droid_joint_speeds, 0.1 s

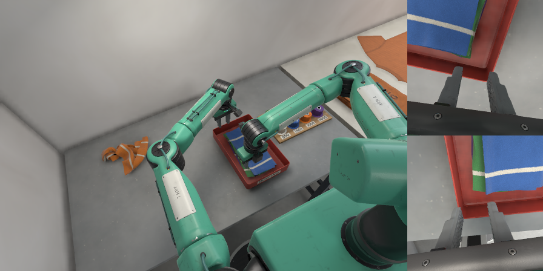R joints 88 27 -103 119 -99 79 88, 443 -55 139, 0 0 -100, 8 -100 1, 34. L joints 80 3 -87 61 80 -87 -117, 680 -58 142, 0 0 -100, -7 100 0, 34. Torso joints 701. Base. Camera 87 242 957, 56 -18 -80, -42 -90 -9

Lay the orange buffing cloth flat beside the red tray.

[-0.01, 0.00, -0.01, -0.02, 0.00, -0.01, -0.11, 0.69, -0.01, 0.05, 0.00, 0.04, 0.00, 0.00, -0.01, 0.69, 0.000, 0.000, 0.000, 0.00]
